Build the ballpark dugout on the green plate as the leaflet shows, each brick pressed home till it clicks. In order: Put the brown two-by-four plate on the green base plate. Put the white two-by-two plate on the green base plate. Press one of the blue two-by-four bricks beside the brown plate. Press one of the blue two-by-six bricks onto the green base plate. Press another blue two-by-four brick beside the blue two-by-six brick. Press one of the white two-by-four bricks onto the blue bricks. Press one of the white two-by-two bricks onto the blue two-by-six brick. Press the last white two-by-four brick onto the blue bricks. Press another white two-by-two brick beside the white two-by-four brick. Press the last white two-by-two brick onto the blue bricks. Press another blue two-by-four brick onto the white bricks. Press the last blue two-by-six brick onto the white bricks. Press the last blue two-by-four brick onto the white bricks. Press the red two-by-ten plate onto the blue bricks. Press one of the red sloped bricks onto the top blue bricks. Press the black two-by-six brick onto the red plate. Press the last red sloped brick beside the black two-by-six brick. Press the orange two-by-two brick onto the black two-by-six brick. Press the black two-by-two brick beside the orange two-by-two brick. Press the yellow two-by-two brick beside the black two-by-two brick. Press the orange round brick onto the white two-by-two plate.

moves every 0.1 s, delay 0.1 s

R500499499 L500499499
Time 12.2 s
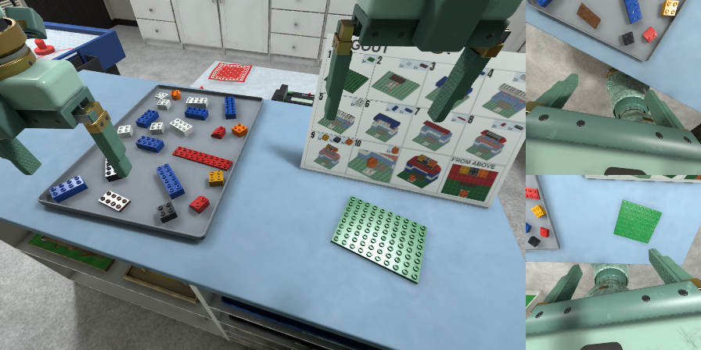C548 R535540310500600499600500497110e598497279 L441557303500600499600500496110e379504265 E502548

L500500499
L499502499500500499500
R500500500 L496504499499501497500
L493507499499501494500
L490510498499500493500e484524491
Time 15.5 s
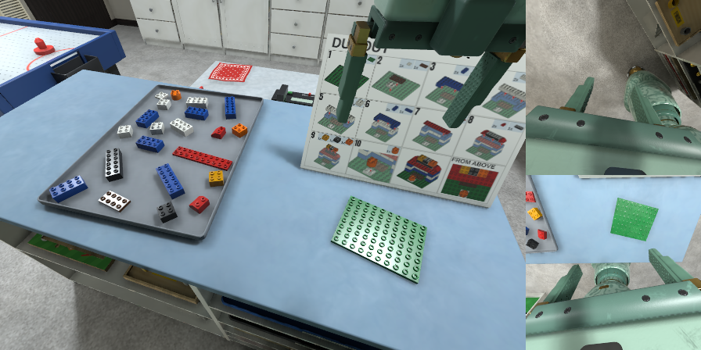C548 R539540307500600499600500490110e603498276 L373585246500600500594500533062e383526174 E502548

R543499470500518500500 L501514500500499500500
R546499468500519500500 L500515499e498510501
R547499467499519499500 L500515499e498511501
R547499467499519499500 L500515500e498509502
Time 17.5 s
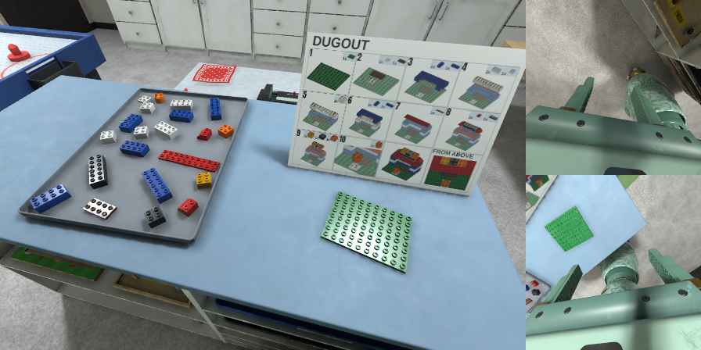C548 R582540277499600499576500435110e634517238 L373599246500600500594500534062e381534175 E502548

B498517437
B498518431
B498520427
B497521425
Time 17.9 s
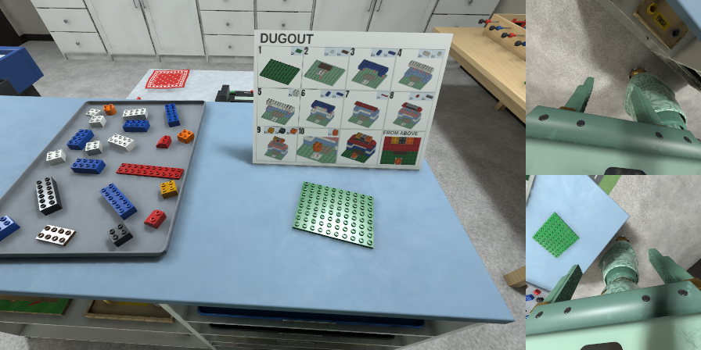C548 R582540277499600499576500435110e634517238 L373599246500600499594500534062e381534175 E502548

B497521423
B498520424
B498520427
B498519430
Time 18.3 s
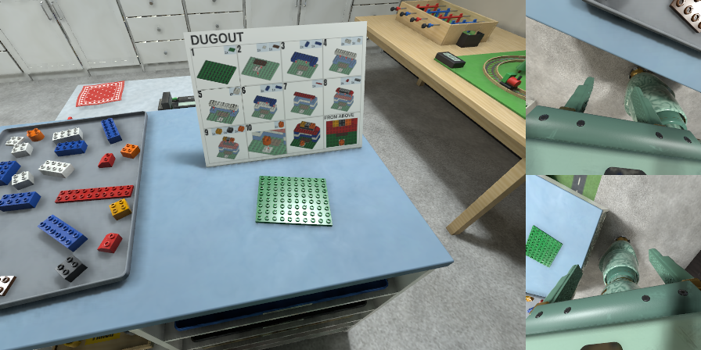C548 R582540277499600500576500435110e634517238 L373599246500600499594500534062e381534176 E502548

B498517436
B498515444
B498513452
B499510462
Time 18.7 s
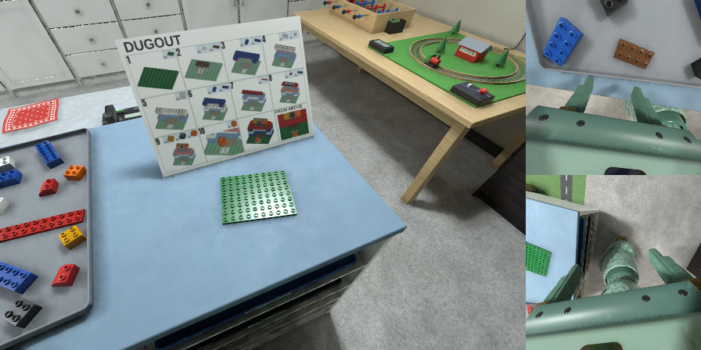C548 R582540277499600500576500435110e634517238 L373599246500600499594500534062e381534175 E502548

B499508472
B499505483
hold
hold
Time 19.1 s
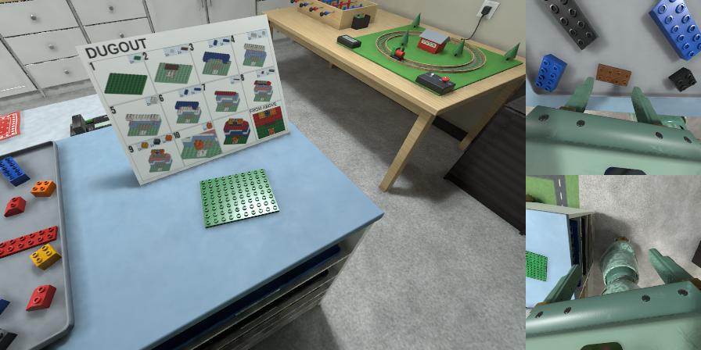C548 R582540277499600499576500435110e634517238 L373599246500600499594500534062e381534175 E502548

hold
hold
hold
E510501
E533502
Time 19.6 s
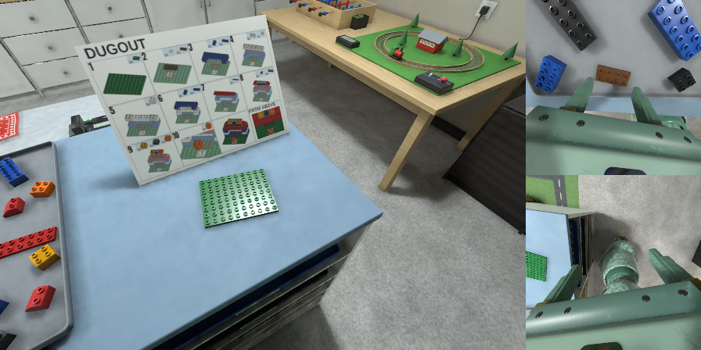C548 R582540277499600499576500435110e634517238 L373599246500600499594500534062e381534175 E502548

E566504
E598506
E619507
E625508
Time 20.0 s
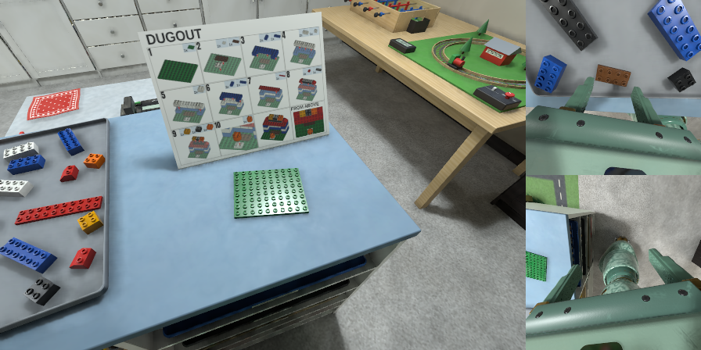C549 R590540256499600500558500419110e632517207 L380599276500600499599500511062e371533205 E515549

E614507
E589506
E554503
hold
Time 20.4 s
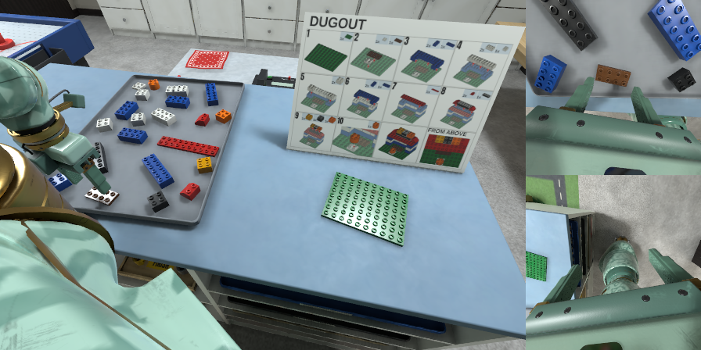C551 R591539210499600500512500401110e604516146 L417598328500600499592500462062e375533271 E544551

hold
hold
hold
hold
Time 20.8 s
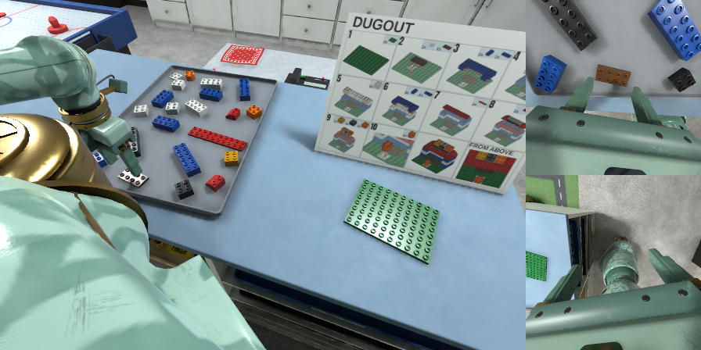C551 R589539202499600500503500400110e596516137 L426598335500600499588500453062e379533282 E550551

hold
L500504500
L500508500
L499514501
L499519502501501500500e500512501
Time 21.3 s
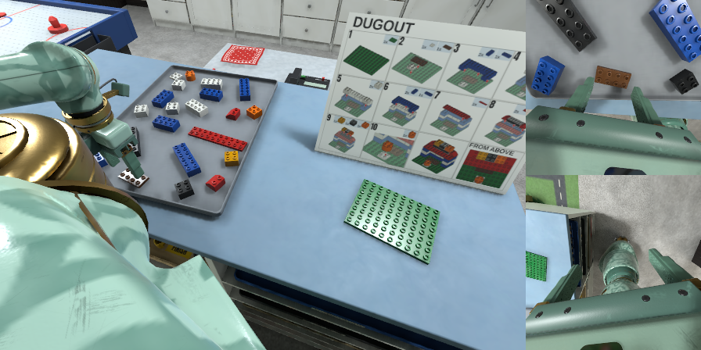C551 R589539202499600500503500400110e596516137 L426601335499600499588500453062e379533282 E550551

L499516502e500512501
L500509501e500507501
L500504500
L500502499500500500460
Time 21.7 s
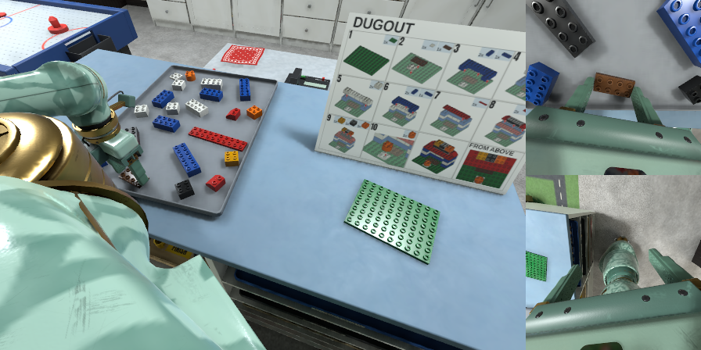C551 R589539202499600500503500400110e596516137 L426607336499600500588501453062e379538283 E550551

L500500499500500500460
L499500500500500500490
L499500500500500500490
L500500500500500500490
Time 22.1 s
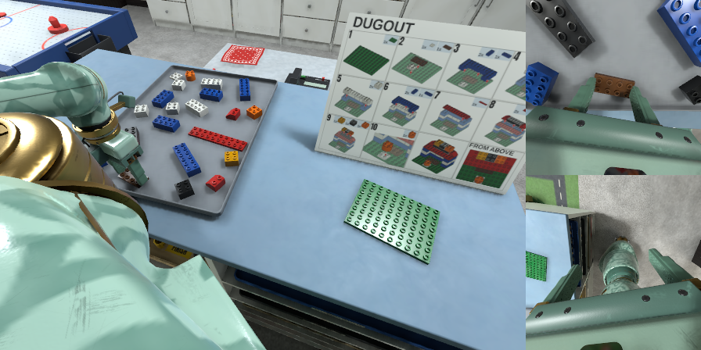C551 R589539202499600500503500400110e596516137 L426607336500600500588500453056e379538283 E550551

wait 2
L501498500
L505494501
L514488502
L524484504e504493523
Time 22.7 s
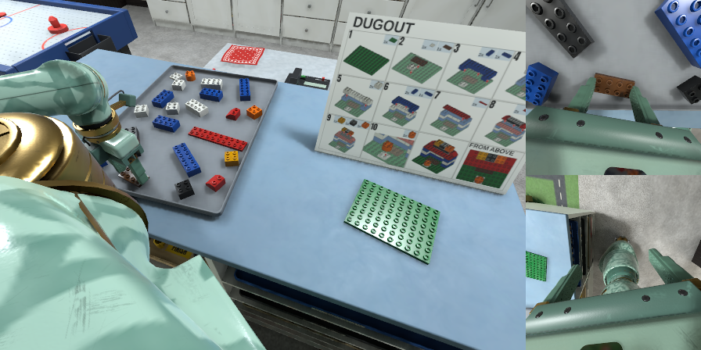C551 R589539202499600500503500400110e596516137 L427606336500600500588500453056e379537284 E550551

L538484506e508493538
L550487506500501499500e514493550
L558491505e522496559
L563493502500501499500e532501564
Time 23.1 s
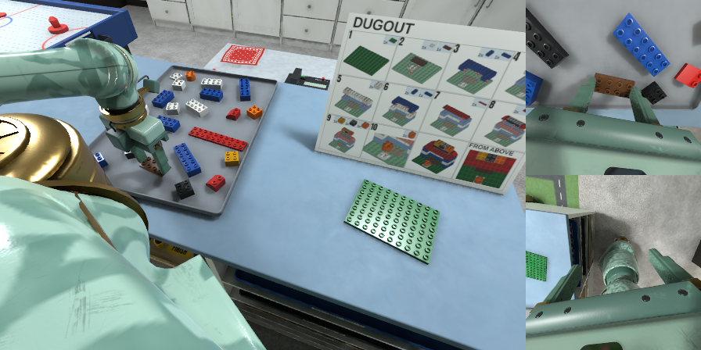C551 R589539202499600500503500400110e596516137 L443600339499600500588501452056e383533300 E550551

L566494499500502499500e541504565
L566495497e547508561
L565496495
L565497492500501499500
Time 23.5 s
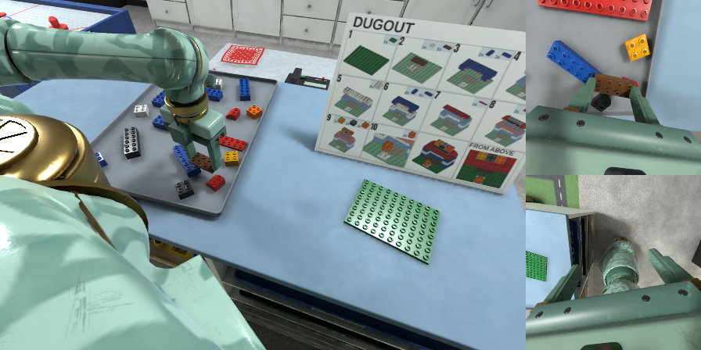C551 R589539202499600500503500400110e596516137 L471597338499600500587500451056e400535328 E550551

L565498490
L565500488500501499500
L565502486500501499500
L564505484500501499500
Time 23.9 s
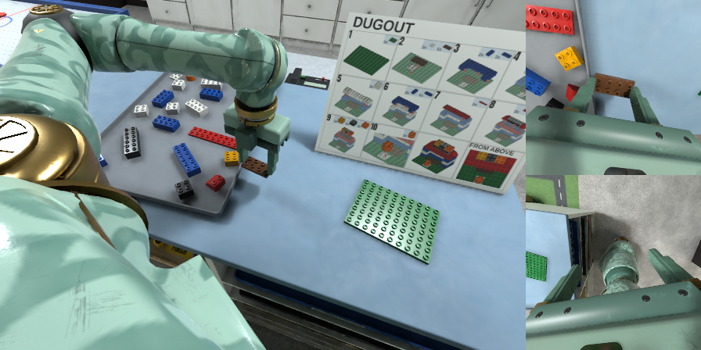C551 R589539202499600500503500400110e596516137 L500597334499600500586500449056e429539347 E550551

L564507483
L563508482501501499500
L562507480501502499500
L561506479
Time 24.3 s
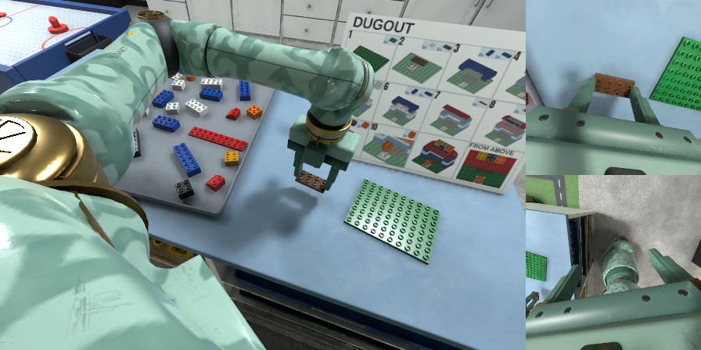C551 R589539202499600500503500400110e596516137 L528600326499600500586501448056e461543352 E550551

L559505479
L555503479500501499500
L546501482
L535501486
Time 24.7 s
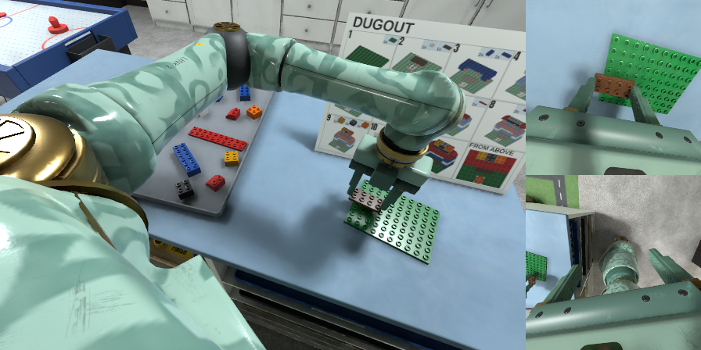C551 R589539202499600500503500400110e596516137 L554603316498600499585501447056e489544345 E550551

L522500492
L512500497
L505499500
hold
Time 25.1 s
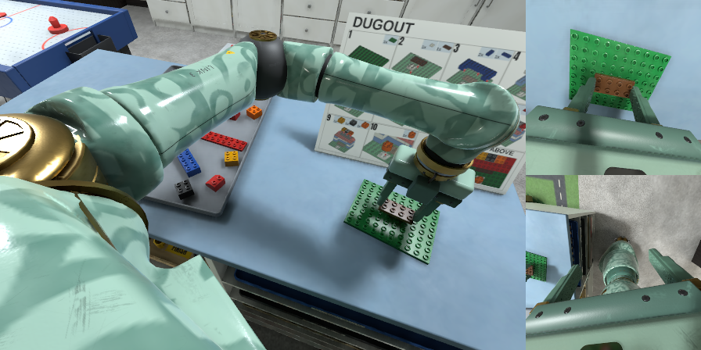C551 R589539202499600500503500400110e596516137 L566603311499600500585500447056e499545339 E550551

hold
hold
hold
L498505500500501500500
L497509500
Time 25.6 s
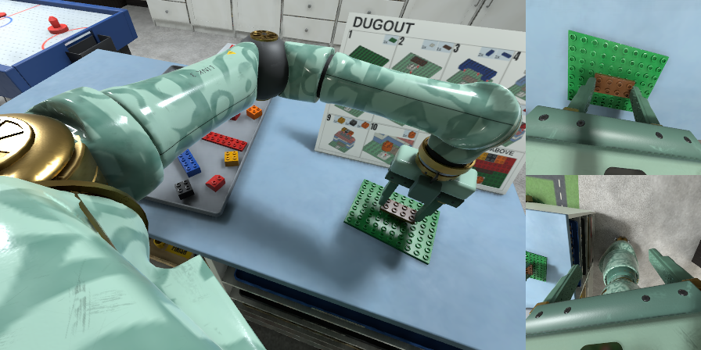C551 R589539202499600500503500400110e596516137 L566603311500600500584500447056e499545339 E550551

L498508500501501499500
L499504500
L500503500500500500500
L500504500
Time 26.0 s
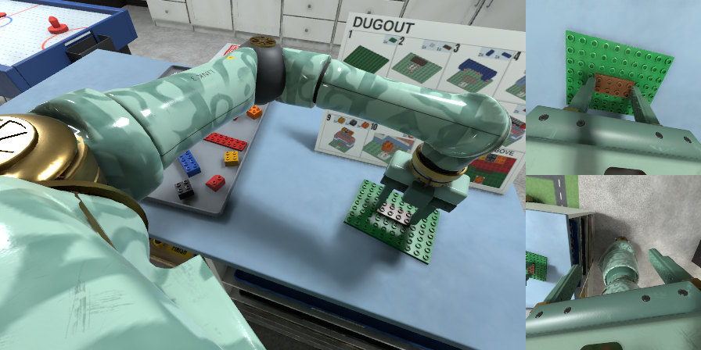C551 R589539202499600500503500400110e596516137 L565606311500600501584500445056e498547339 E550551

L500506500
L499510500
L499513500
L499516500
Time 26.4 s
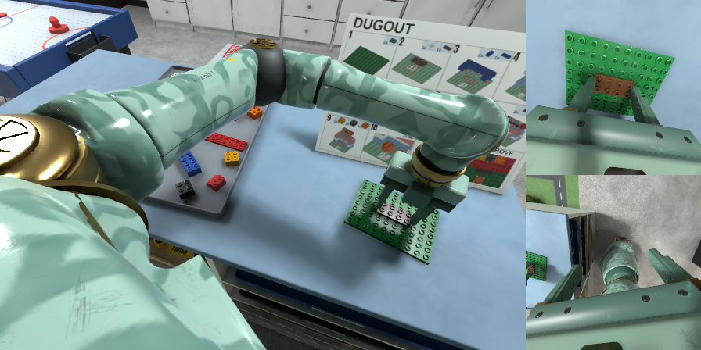C551 R589539202499600500503500400110e596516138 L566607312500600500584500445056e499547340 E550551

hold
hold
L499510500
L499505500
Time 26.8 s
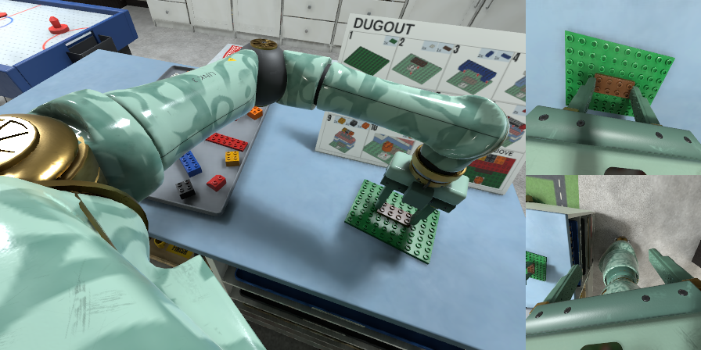C551 R589539202499600500503500400110e596516138 L566607312501600501584500445056e499547340 E550551

L499501500
L499497500
hold
hold
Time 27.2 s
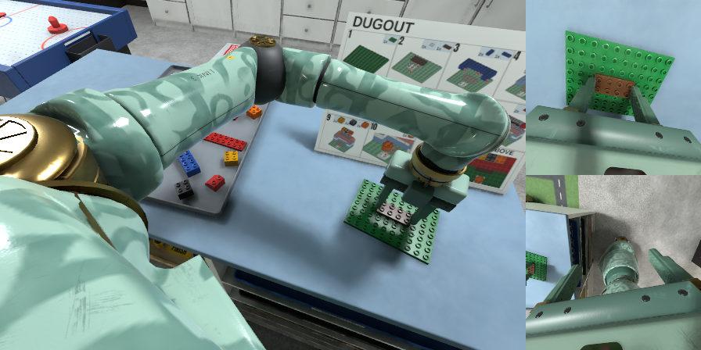C551 R589539202499600500503500400110e596516137 L565606311500600500584500445056e498547339 E550551

hold
L500499499
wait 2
L500500499
L500501499
hold
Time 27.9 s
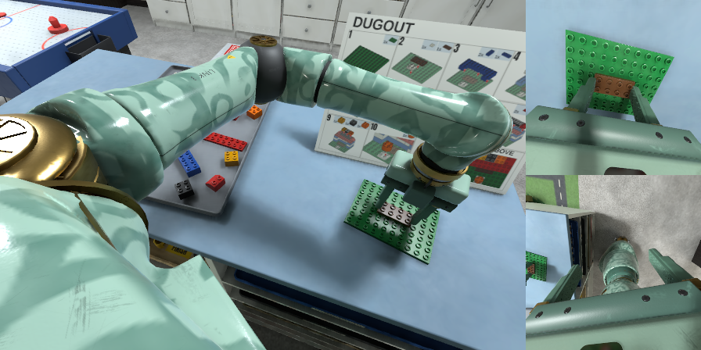C551 R589539202499600500503500400110e596516137 L565606311500600500584500445056e499546339 E550551

L499502500
L499504500
L499506500
L500509500
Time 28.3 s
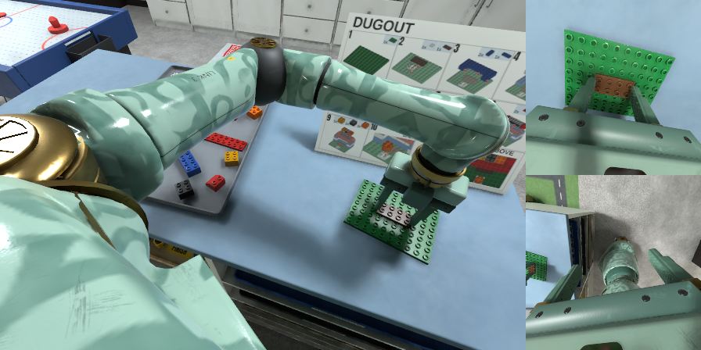C551 R589539202499600500503500400110e596516137 L565607311500600500584500446056e499547339 E550551

L500512500
L499515500
hold
hold
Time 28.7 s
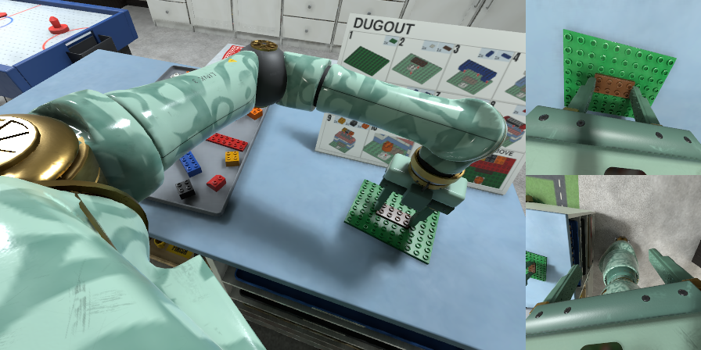C551 R589539202499600500503500400110e596516138 L566608312500600501584500446056e499548339 E550551

hold
L500506500
L500500500
L500499500
L499499500500500500510
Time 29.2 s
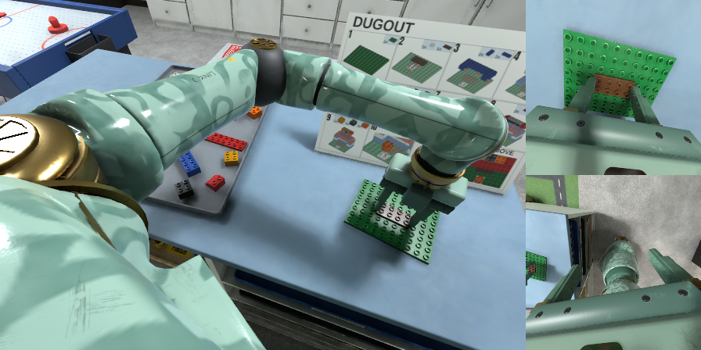C551 R589539202499600500503500400110e596516137 L565607311500600500584500445056e498547339 E550551

L499499500500500500506
hold
hold
L500499499
L499497499
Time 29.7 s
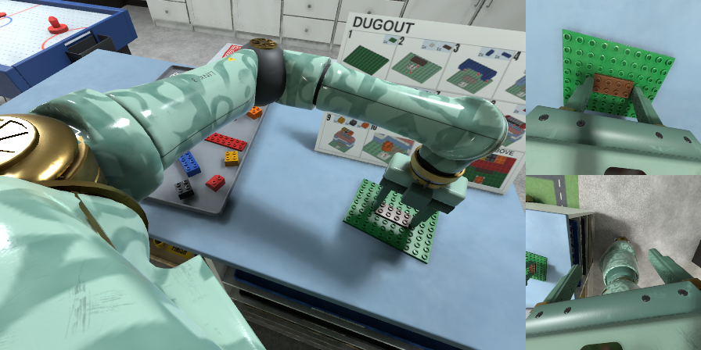C551 R589539202499600500503500400110e596516137 L565607311500600500584500445062e498547339 E550551

L499494500
L497493502
L493492505500502500500
L485494511500506500500
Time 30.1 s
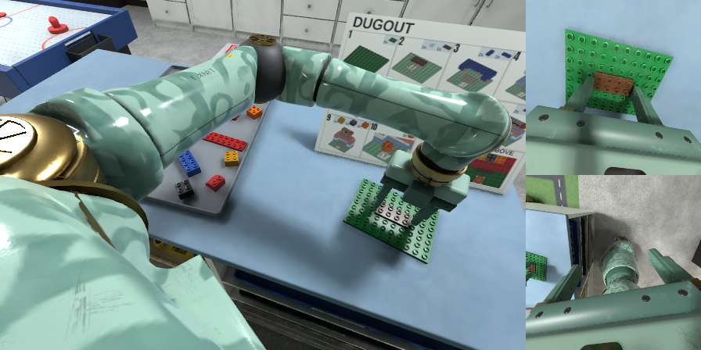C551 R589539202499600500503500400110e596516137 L565605311500600500584500445062e498546340 E550551

L475498518500509500467
L464499527500513500500
L457498534500516501500
L452496539500518501500
